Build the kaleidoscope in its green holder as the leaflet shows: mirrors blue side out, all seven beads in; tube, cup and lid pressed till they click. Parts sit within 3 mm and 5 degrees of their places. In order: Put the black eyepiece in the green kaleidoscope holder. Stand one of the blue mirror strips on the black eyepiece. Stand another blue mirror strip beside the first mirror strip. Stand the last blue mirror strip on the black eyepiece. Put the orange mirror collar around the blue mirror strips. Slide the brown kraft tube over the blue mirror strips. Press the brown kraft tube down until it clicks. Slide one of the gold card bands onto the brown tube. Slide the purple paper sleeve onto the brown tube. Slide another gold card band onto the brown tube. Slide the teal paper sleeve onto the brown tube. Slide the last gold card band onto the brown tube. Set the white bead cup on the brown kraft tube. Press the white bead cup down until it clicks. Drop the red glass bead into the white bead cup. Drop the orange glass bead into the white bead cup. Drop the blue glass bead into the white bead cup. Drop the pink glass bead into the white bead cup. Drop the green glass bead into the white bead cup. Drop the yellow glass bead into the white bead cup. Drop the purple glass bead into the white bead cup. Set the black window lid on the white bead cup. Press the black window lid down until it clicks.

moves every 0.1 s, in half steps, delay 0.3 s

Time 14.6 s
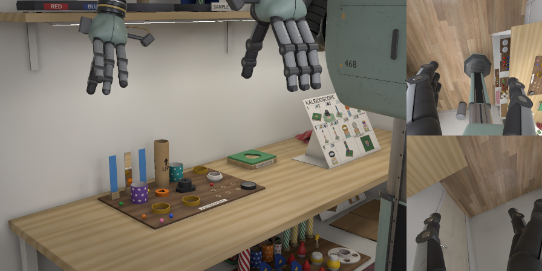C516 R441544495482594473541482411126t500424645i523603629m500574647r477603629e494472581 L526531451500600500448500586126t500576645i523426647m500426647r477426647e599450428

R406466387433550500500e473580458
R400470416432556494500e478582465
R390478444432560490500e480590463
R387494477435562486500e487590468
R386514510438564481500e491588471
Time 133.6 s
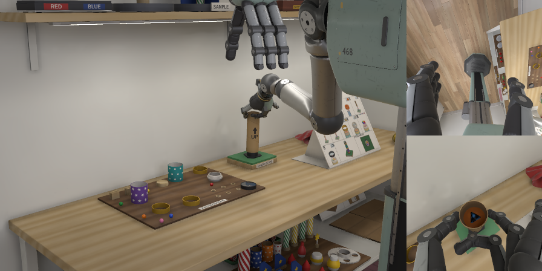C516 R545613746482567572596498526046t500466644i523604628m500530647r477478598e590588623 L517525469500600500459500591126t500576645i523426647m500426647r477426647e586444436

R504516499
hold
hold
hold
hold
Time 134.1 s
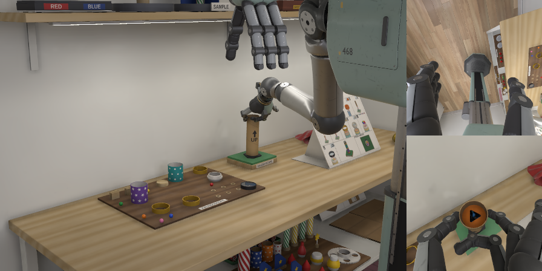C516 R545617746481566572596498526046t500466644i523604628m500530647r477478598e591588622 L517525469500600500459500591126t500576645i523426647m500426647r477426647e586444436

R502500499
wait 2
Rt500490500m500508500
Rt500484501m500509501
Rt500484501m500509501
Rt500488499m500509500
Rt500497499m500506499
Rt500502500m500505499
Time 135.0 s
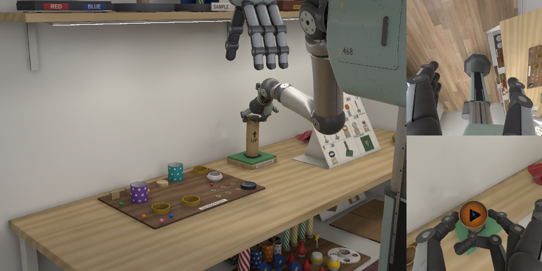C516 R545618746481566572596498526056t500460645i523604628m500535647r477478598e591588622 L517525469500600500459500591126t500576645i523426647m500426647r477426647e586444436

hold
hold
hold
R504472499t500501500
R501448504499500502500
R495448528500500506500
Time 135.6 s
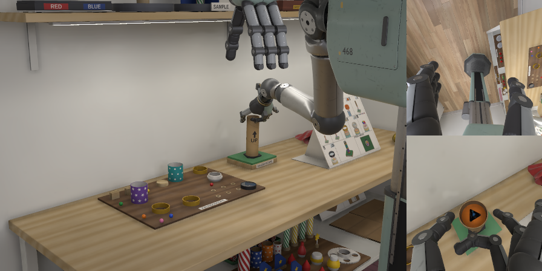C516 R545617746481566572596498526073t500453645i523604628m500544647r477478598e591588622 L517525469500600500459500591126t500576645i523426647m500426647r477426647e586444436

R490462555499500511500
R486480575498500515500e466468564
R484494583500500515500
R488512574499500513500
R491530557499500511500
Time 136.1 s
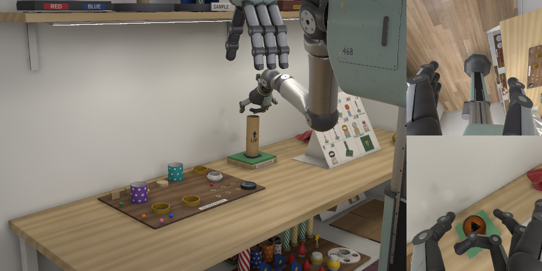C516 R543608752478566572596503526073t500454645i523604628m500544647r477478598e585586628 L517525468500600500459500591126t500576645i523426647m500426647r477426647e586444436

R497550528502500506500
R502562508
R503560497
R503550497
R504536499
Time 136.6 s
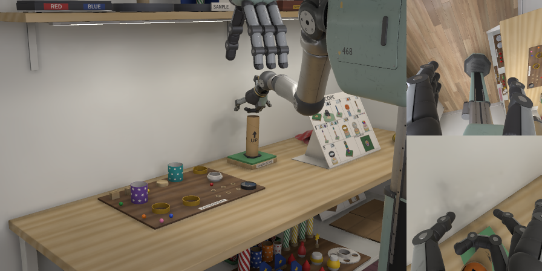C516 R539614770471564571596514526073t500454645i523604628m500544647r477478598e579577642 L517525469500600500459500591126t500576645i523426647m500426647r477426647e586444436

R502522499
R502508499
hold
hold
hold
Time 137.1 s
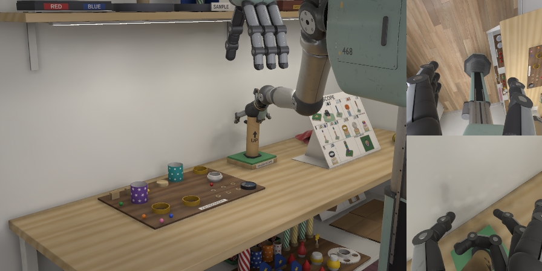C516 R539626770471563572596513526073t500454645i523604628m500544647r477478598e578577642 L517525469500600500459500591126t500576645i523426647m500426647r477426647e586444436

hold
hold
R503504497
hold
R504506499
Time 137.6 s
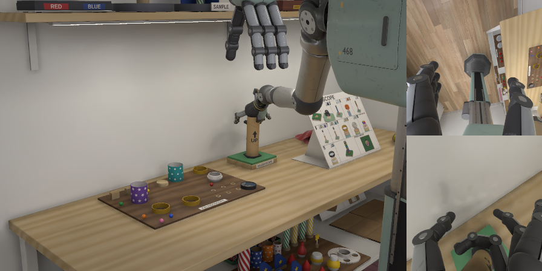C516 R539626769472564571596513526073t500454645i523604628m500544647r477478598e577577642 L517525468500600500459500591126t500576645i523426647m500426647r477426647e586444436

R504516499
R504526499
R503534497502500499500
R506540498503500497500
R506540500507500496500
R506540500
R504542499506500507500
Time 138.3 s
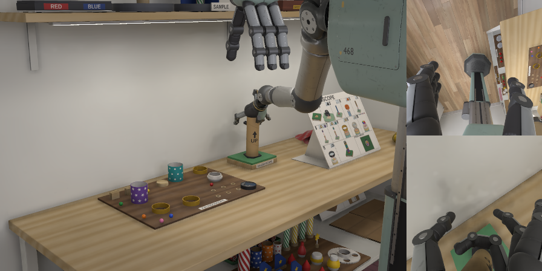C516 R539627769472566570596513526073t500454645i523604628m500544647r477478598e577576644 L517525468499600500459500591126t500576645i523426647m500426647r477426647e586444436

R500540500506500515500
hold
R504534501511500503500
R506524500514500498500
R506514500514500498500
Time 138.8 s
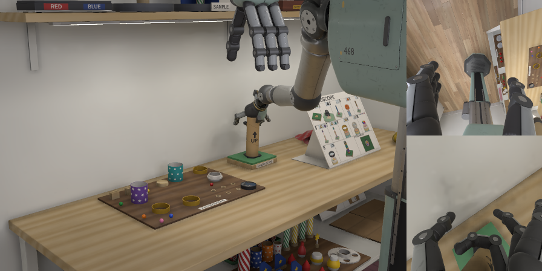C516 R539628769470567568595517525073t500454645i523604628m500544647r477478598e576574645 L517525467499600500459500591126t500576645i523426647m500426647r477426647e586444436

R504504501e515516481
R504496501
R504494499
hold
hold
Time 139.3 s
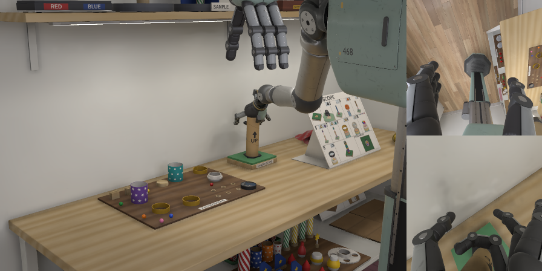C516 R539627769472567569596514525073t500454645i523604628m500544647r477478598e577576644 L517525469500600500459500591126t500576645i523426647m500426647r477426647e586444436

hold
hold
hold
R504474499
R504446499
R503424497
